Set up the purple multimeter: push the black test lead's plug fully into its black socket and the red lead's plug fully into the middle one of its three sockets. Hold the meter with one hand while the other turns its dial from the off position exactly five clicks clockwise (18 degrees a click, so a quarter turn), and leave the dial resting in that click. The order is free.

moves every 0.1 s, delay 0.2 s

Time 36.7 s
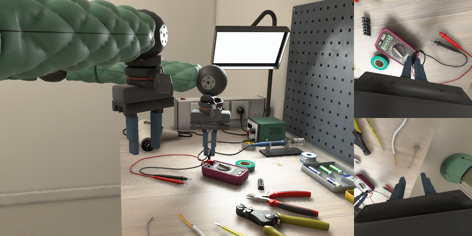C514 R484552389500600500425500433041e432496273 L524581458500600500401500516009e398514486

hold
hold
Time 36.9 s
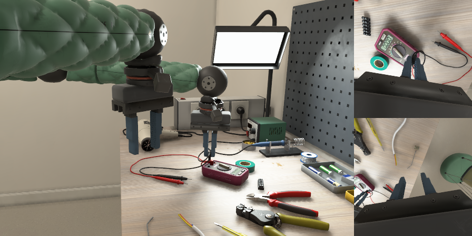C514 R484551389500600500425500433041e432496273 L524581458500600500401500515009e398515485

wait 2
L497499502
hold
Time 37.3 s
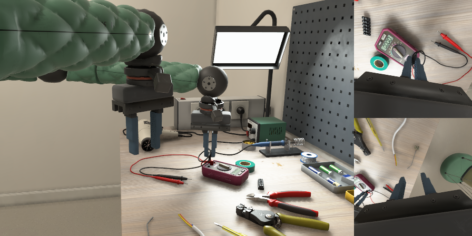C514 R484551389500600500425500433041e432496273 L524581458500600500401500515009e399515485

hold
hold
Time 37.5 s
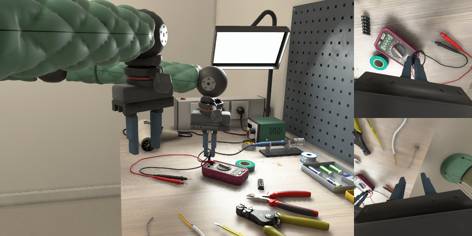C514 R484551389500600500425500433041e432496273 L523581459500600500401500515009e398515486

L499499499
L499501499
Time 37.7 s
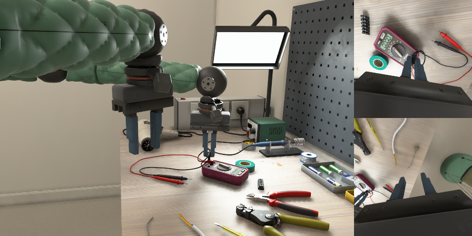C514 R484551389500600500425500433041e432496273 L523582459500600500401500515009e398515486

L498504500499500500500
L498506500
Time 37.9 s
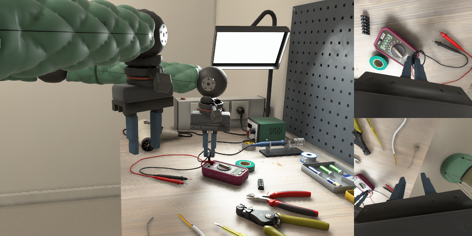C514 R484551389500600500425500433041e432496273 L523582459500600500401500515009e398515486

L498506500499500500500
L498506499
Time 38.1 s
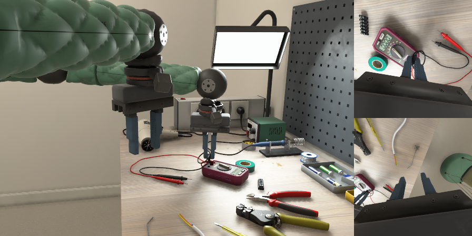C514 R484551389500600500425500433041e432496273 L523583459500600499401500515009e398516486

L499505499
L499504499
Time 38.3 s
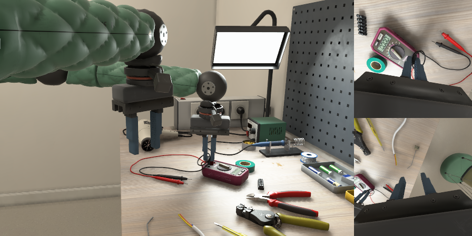C514 R484551389500600500425500433041e432496273 L523585459500600499401500515009e398517486

L498503500
L498501500
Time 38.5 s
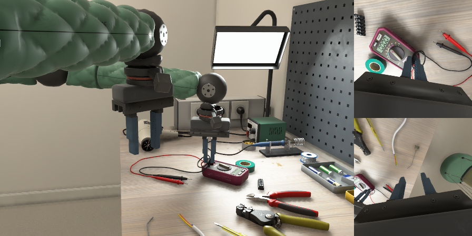C514 R484551389500600500425500433041e432496273 L523587459500600499401500515009e398518485

hold
hold
